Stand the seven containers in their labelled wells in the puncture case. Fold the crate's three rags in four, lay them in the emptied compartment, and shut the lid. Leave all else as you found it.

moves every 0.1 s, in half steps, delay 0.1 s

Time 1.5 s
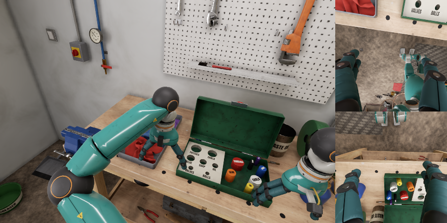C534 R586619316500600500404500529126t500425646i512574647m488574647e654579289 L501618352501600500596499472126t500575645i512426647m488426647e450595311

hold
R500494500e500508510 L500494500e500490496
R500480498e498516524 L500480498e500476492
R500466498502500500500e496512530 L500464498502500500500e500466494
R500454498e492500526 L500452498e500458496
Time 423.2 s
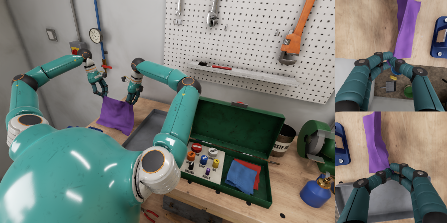C534 R454628463476596516542495591000t500494643i512505645m488505644e523576402 L410628479529596495467504406000t500503642i512495644m488495645e343595432

R508520522502502498500 L510520522
R510518522504502500500 L508518522504498500500
R510518522504502498500 L508518522504498500500
R510518522504502498500 L508518522504498498500
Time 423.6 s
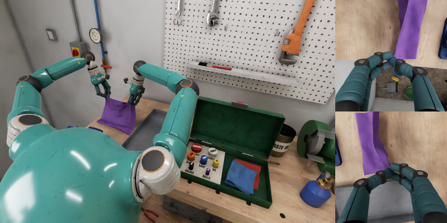C534 R456632468477596518543494590000t500494643i512505645m488505644e522579403 L412632484529595496468506406000t500503642i512495644m488495645e346597434

R506518522504500498500 L510520520506500498500
R506518520504500498500 L510518520506500498500
R508518520506502498500 L508518522504498498500
R510518522 L508518522504498498500
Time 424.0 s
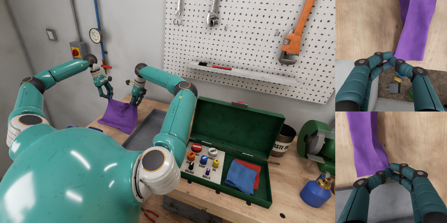C534 R458636473479596521543490590000t500494643i512505645m488505644e521582405 L414636488531595500469510406000t500503642i512495644m488495645e348599435

R510518522504502500500 L510518522504498498500
R508518522504502498500 L508518522504498498500
R508518520504502498500 L508518518504500498500t500486492
R506514516504500498500 L506514516504500498500
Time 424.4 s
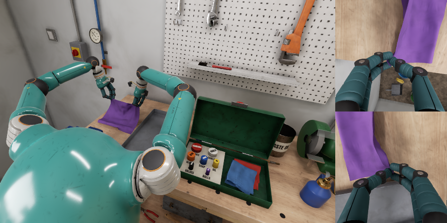C534 R460640478480595524544487589000t500494643i512505645m488505644e520584406 L416640493532595502470513405000t500503642i512495644m488495645e350601437

R506510514e494502502 L506510514504498500500
R504508510502500500500e496498500 L504506510
L502504506502500500500
R500502502
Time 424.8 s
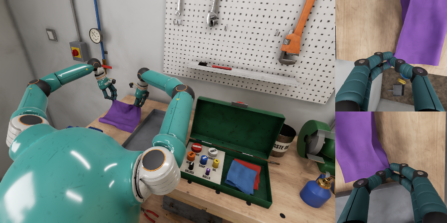C534 R462643481481595526544485588000t500494643i512505645m488505644e519585406 L417643497532594505471515405000t500503642i512495644m488495645e352602438

hold
R500500500
hold
hold
R500500498 L500500496
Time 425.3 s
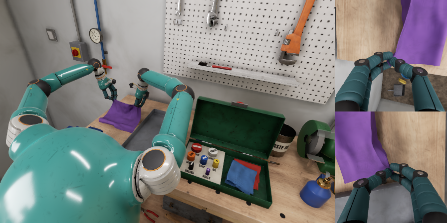C534 R462643481481595526544485588000t500494643i512505645m488505644e519585406 L417643497533594505471515406000t500503642i512495644m488495645e352603438

R498498494502502500500 L500498494
R496498490 L498498490502498498500
R496498484504500498500 L494498484
R496498480504500498500 L492498478504498498500
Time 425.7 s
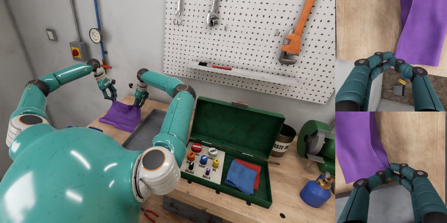C534 R461643479481594527545483588000t500494643i512505645m488505644e520585406 L417643495533594507472517406000t500503642i512495644m488495645e350602437

R494496476504500498500 L492496474504498498500
R492498472504500498500 L490498472504498498500
R492500472504502498500 L492500472504498498500
R492504472504502498500 L492502470504498498500
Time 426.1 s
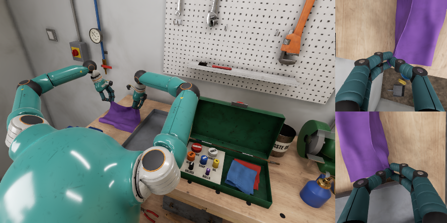C534 R460643474483594531545480587000t500494643i512505645m488505644e523582404 L415642490534593510473520406000t500503642i512495644m488495645e344602433

R492504472504500498500 L490506472504498498500
R492506472504500498500 L490508472504500498500
R492510472 L492510472502500498500
R492512474502500498500e504486494 L494512472502498500500
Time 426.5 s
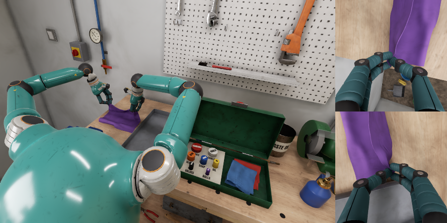C534 R458644468485593534545476586000t500494643i512505645m488505644e525580402 L413643483535593514474524406000t500503642i512495644m488495645e337601428

R492512476502500498500 L492512474504498500500e478486480
R492512476502500498500 L492512474e476486478
R492512474502500498500 L492510474504498498500e480490480
R492518474502500498500 L492518474e482498482
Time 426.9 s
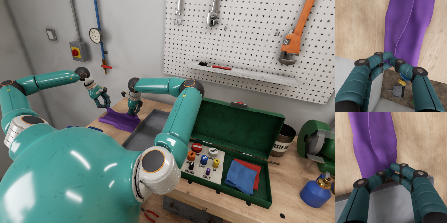C534 R456647462486592536545474586000t500494643i512505645m488505644e526577402 L411646477535592517476526406000t500503642i512495644m488495645e332599424

R492512478504500498500 L492514476504498500500
R494518478 L494518476
R494520478502500498500 L492518476502500500500
R492520478 L494518478502500500500
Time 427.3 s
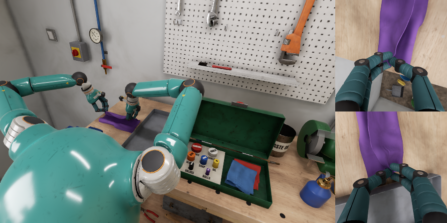C534 R455650457488592538544471585000t500494643i512505645m488505644e526577401 L410650472535592519477528407000t500503642i512495644m488495645e328598420

R492520478502500496500 L494520478502500500500
R492522480 L494522478502500502500
R492522482500500498500 L494522482504498502500
R494522482500500498500 L494522482
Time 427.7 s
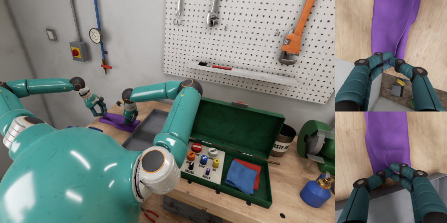C534 R453655453490592539544469584000t500494643i512505645m488505644e525577402 L408654468534592522477530407000t500503642i512495644m488495645e325597417

R496520484 L494520482
R496518486500500498500 L496516486502500500500
R496514490502500498500 L496514488
R496510492 L498510492
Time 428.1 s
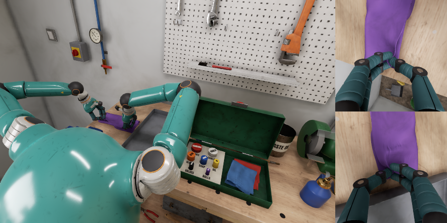C534 R452659450491592539543468584000t500494643i512505645m488505644e524579403 L407659464533591523478532408000t500503642i512495644m488495645e323597415

R498506494500500498500 L498506496
L500502498500500502500
hold
hold
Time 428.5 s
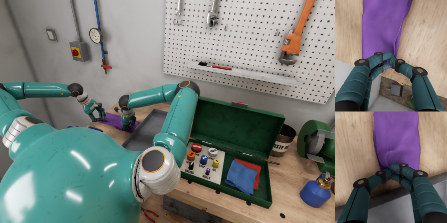C534 R452660449492591540543467584000t500494643i512505645m488505644e523579403 L407660463533592524478532408000t500503642i512495644m488495645e323597414

L500500500
hold
R502500500
R504500496
R506500494t500513493i500489495m500490495 Lt500488493i500510496
Rt500506497i500495498m500496498 Lt500495498i500504499m500504498
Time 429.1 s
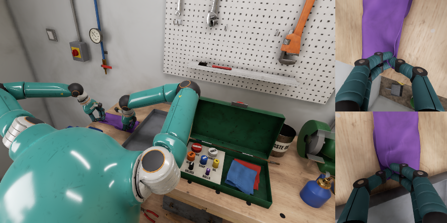C534 R452660448492591540543467584000t500494643i512505645m488505644e523579403 L407660463533592523478532408000t500503642i512495644m488495645e323597414

Rt500496501i500504501m500505501 Lt500506502i500495502m500495501
Rt500491503i500508502m500509502 Lt500511503i500491502m500491502
Rt500491503i500509502m500509502 Lt500512503i500490502m500491502
Rt500494502 Lm500494501
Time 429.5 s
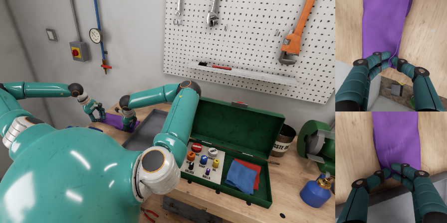C534 R453660448492591540543467584005t500488645i512510646m488510646e524579403 L407660463533592524478532408004t500510645i512490646m488489646e323597414

Ri500503501m500502501 Lt500503500i500498500m500498500
hold
Rt500494500i500506500m500506500 Lt500506500i500495500m500494500
R500496500 L500498500t500506500
R498494498 L500496498i500494500m500494500
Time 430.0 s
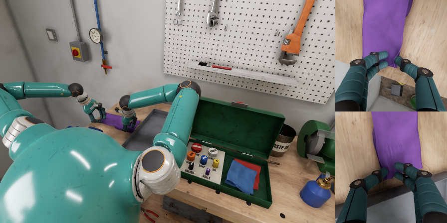C534 R453660448492591540543467584015t500483646i512515647m488515647e524579403 L407660463533592524478532408014t500517645i512485646m488485646e323597414

R498492496t500497500i500503500m500503500 L498492496t500503500
R498488492 L496488494t500501500
R498482492 L496482492
R496476494 L498478494
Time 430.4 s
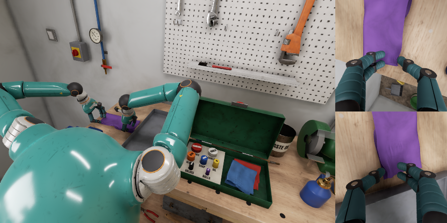C534 R452659447492592540543467584025t500478646i512520647m488520647e524578403 L407658463533592524478532408025t500522645i512480647m488480646e322596413

R498470498e498476492 L500472498
R500474500 L500474500
R502486500
hold
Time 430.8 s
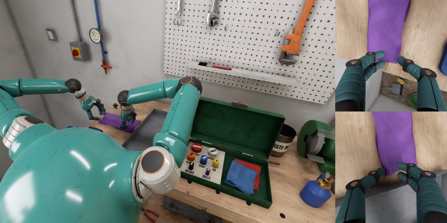C534 R452653446492591540543467584026t500478646i512521647m488521647e524574401 L406652462533591524477532408026t500522645i512479647m488479646e322593412

R500500502 L500500500
hold
R500500500 L500498500500498500500
R502498498500498500500 L500498502498496500500
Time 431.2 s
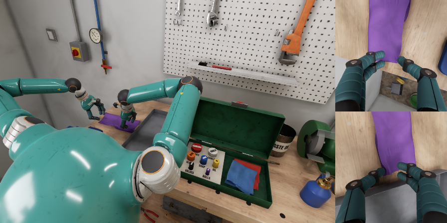C534 R452652446492591540543467584026t500478646i512521647m488521647e524574401 L406652462533592523477532408026t500522645i512479647m488479646e322593412

R504494498500492498500m500501500 L502494504496492500500
R508490496500486496500 L506490504494488500500
R510486494500482494500t500499500i500501500m500501500 L510486506492482498500
R514482492500476494500 L512484506488476498500
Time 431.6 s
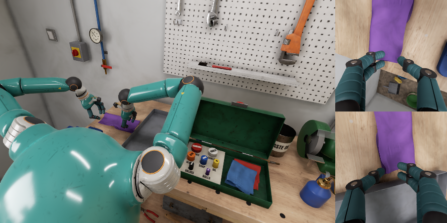C534 R453651446491592539538467586026t500478646i512521647m488521647e525573400 L407651462531592523483529406026t500522645i512479647m488479646e323594413

R516478492500470492500i500502500m500501500 L512480508484472500500
R518476490500468492500i500501500 L514480510484470500500
R518478490500468492500t500499500i500501500m500501500 L516480512484470500500
R520480490502468490500m500501500 L518482510484470500500
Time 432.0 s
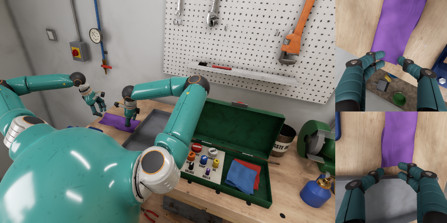C534 R456646444488592537517465592028t500477646i512522647m488522647e530571397 L409647464528594519503519402026t500522645i512479647m488479646e327596419

R518482492504470490500t500498500i500502500m500502500 L518486510486468500500
R516486492504470492500 L516492508488466500500
R514490492506470494500t500498500m500502500e522492482 L516494508490466500500
R514492492506470494500 L516494508490468500500
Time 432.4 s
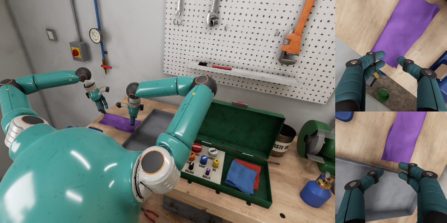C534 R460642442486592536492463593031t500475646i512524647m488524647e536570394 L413644466524596515527508404026t500522645i512479647m488479646e333597425

R514490492506472494500i500501500 L516494508490466500500
R516492492506472494500m500501500 L516498506490466500500
R516490494506470494500t500498500i500502500m500502500 L518494508492466500500
R516492492506470494500 L518496508492468500500e524496518
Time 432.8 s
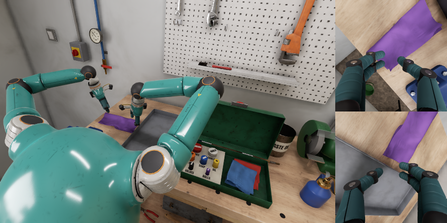C534 R463640440482591537470459586034t500474646i512525647m488525647e541569390 L416643467521597513551501414026t500522645i512479647m488479646e338598429

R516492492508472494500i500502500 L518498508490468500500e526494518
R514492492508472494500 L518498508490466500500
R514490494506470494500t500499500i500502500m500501500 L520496508490466500500
R514496494506470494500 L520500506490468500500
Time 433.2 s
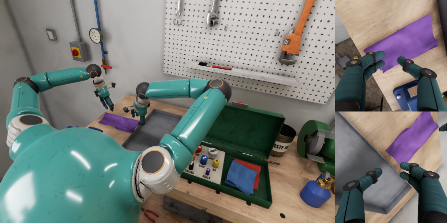C534 R466638438478590537450457575037t500472646i512527647m488527647e546570386 L420642469518598511571495430026t500522645i512479647m488479646e343598433

R514496494508472494500t500498500m500502500 L520498506492468500500
R512496494508474494500e514496484 L520498506492466500500
R512496494510476494500i500501500 L520500506494466500500i500501500
R512496494512476494500 L520502504494466500500
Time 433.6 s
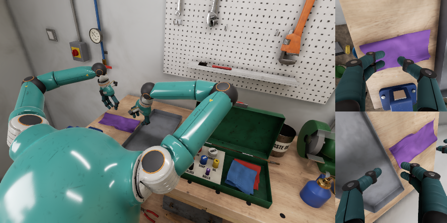C534 R469637437474589537433456559040t500471646i512528647m488528647e550570383 L425641470515599508587491451026t500522645i512479647m488479646e349598436

R510496494512476494500t500499500i500502500m500502500 L522500504494466502500
R510496496510476494500 L522502504494466502500
R510496496510476494500t500498500 L522502504494466502500
R510498496512476494500 L522502504494466502500
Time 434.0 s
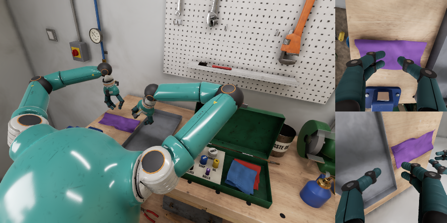C534 R472636436471587540421455542043t500470646i512530647m488530647e554571379 L430642471512599507596490476025t500522645i512480646m488479646e355599439

R510498496512474494500i500502500m500501500 L522504504494466500500
R510498496510474496500 L522504504494466500500
R508498496510476496500t500498500m500502500 L522502504494466502500
R508498498512476494500 L522504502492466502500
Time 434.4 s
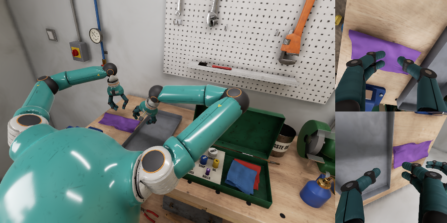C534 R474636435467585541413456522045t500468646i512531647m488531647e558573376 L434642472510599505599490503025t500522645i512480646m488479646e361599441

R508498498512476494500i500501500 L520506502492466500500t500499500m500501500
R508500498512476496500 L520506502494466500500
R506500498512476494500t500499500i500502500m500501500e510500486 L522504500496466502500
R508500498512478494500 L524506498496466504500
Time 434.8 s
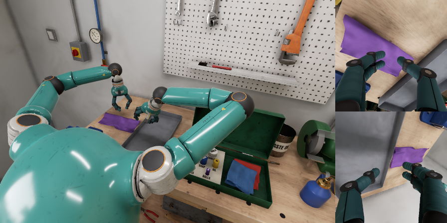C534 R475635434463583542409458501048t500467646i512532647m488532647e561574373 L439643473508600501595492529024t500521645i512480646m488480646e367600443

R506498498514478494500t500499500m500502500 L526508498496466504500
R506500498514478492500 L526510496496466504500e528496504
R506500500514478492500t500499500 L528510496496466504500
R506500500514478492500 L528512494498466504500
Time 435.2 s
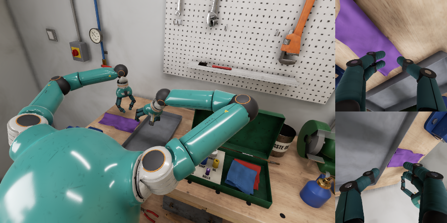C534 R477635434460581544408465481050t500466646i512533647m488533647e563575370 L444645472505600500585496553024t500521645i512480646m488480646e374600444

R506502498514478492500t500499500i500501500 L526516494498466504500
R504500498516478492500 L526512494496466502500
R504500500516480494500t500499500m500501500 L526512492496466504500
R504500500516480494500i500501500 L526512492498466504500
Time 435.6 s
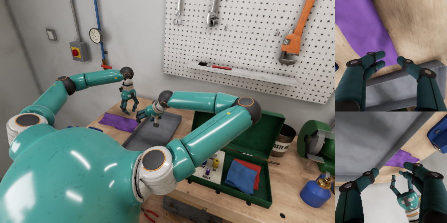C534 R478635434457578545411474462051t500465646i512534647m488534647e565576367 L450648471502600498568500574024t500521645i512480646m488480646e380600445

R504500500514478492500t500499500 L526512494498466504500
R504500500514478492500m500501500 L526512494496466504500
R504500502514482494500 L524512494496470504500
R504500500510486494500 L520510494498476502500
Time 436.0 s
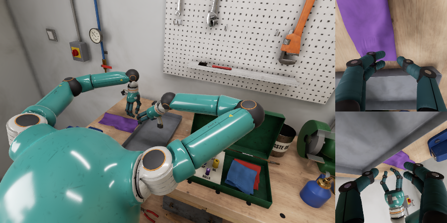C534 R479635434454575547418484446053t500465646i512534647m488534647e567577365 L456651469500600496546504589024t500521645i512480646m488480646e387601445

R502500500508488496500t500499500i500501500 L514506496500482502500
R500500500506492498500 L508504498500488502500
R502500500502496498500 L504504498500492500500
L502502500
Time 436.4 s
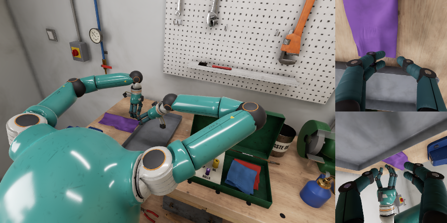C534 R479635434452574548423490437054t500464646i512535647m488535647e568578364 L460652468498600495532506594024t500521645i512480646m488480646e391602445

R500500500500500500500 L500500500
hold
hold
R500500500 L500504500
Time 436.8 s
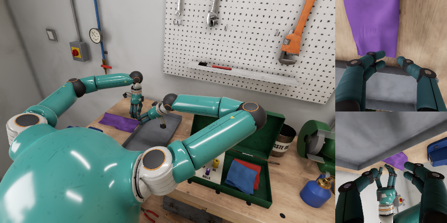C534 R479635434452574547423491437054t500464646i512535647m488535647e568578364 L460652468499600495531506595024t500521645i512480646m488480646e391602445

L500508502
L500514502
L498518502
L498522504
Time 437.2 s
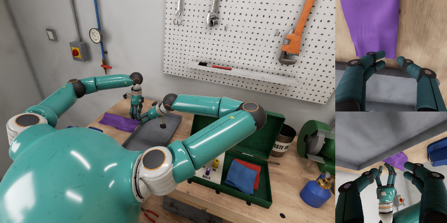C534 R479635434452574547423491437054t500464646i512535647m488535647e568578364 L460655468499600495531506595024t500521645i512480646m488480646e391603445

L498522504
L498518502
L498510502
hold
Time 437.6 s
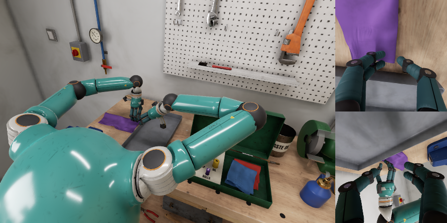C534 R479635434452574547423491437054t500464646i512535647m488535647e568578364 L459659469499600495531506595024t500521645i512480646m488480646e391605445

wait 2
L500502500
L500504500
L500506500
L502506498
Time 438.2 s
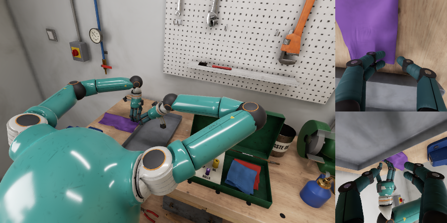C534 R479635434452574547423491437054t500464646i512535647m488535647e568578364 L459660469499600495531506595024t500521645i512480646m488480646e391606445

L500506498
L500508500
L500508500
L500508500
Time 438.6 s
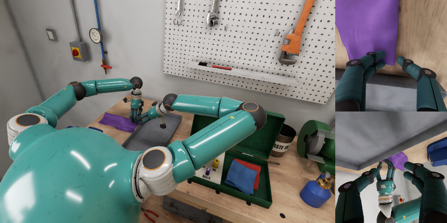C534 R479635434452574547423491437054t500464646i512535647m488535647e568578364 L459661469499600495531506595024t500521645i512480646m488480646e391606445

L500508500
L500508500
L500506500
L500500500
hold
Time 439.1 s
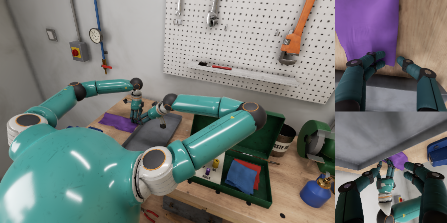C534 R479635434452574547423491437054t500464646i512535647m488535647e568578364 L459662469499600495531505595023t500521645i512480646m488480646e391607445

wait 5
L500504500
L500506500
hold
L498508500t500499500i500501500m500501500
Lt500493498i500506499m500505499
Lt500486495i500511497m500511497
Lt500481492i500515495m500515495
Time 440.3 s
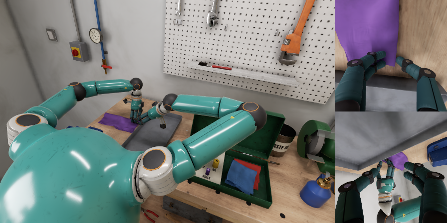C534 R479635434452574547423491437054t500464646i512535647m488535647e568578364 L459663469499600495531505595017t500517644i512483646m488482646e391607445

L500504500t500483493i500514495m500514495
L500504500t500491497i500509497m500509497
Lt500498500i500504499m500503500
L500504500t500501502i500501501m500501501
L500506500t500503502i500499501m500499501
Lt500504503i500498501m500498502
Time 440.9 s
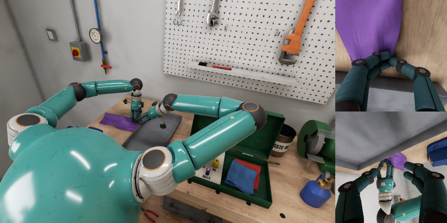C534 R479635434452574547423491437054t500464646i512535647m488535647e568578364 L459663469499600495531505595000t500506641i512492644m488492644e391608445

L500508500i500498501
Lt500504502i500497502m500496502
Lt500504502i500496502m500495502
L500506500t500499500i500499501m500499501
Lt500494498i500503499m500502500
Lt500493497i500504499m500504499
Lt500490495i500507497m500507498
Lt500486493i500510496m500510496
